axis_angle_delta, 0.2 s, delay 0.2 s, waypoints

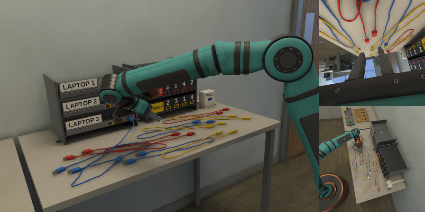R 611 421 112, 14 -74 -65, 98 19 0, 28. Camera -329 789 471, 88 -37 -30, -40 -92 -5

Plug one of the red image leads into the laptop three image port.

position: 3.2 -7.3 -4.9; rotation: -0.09 -0.01 -1.00 10.1
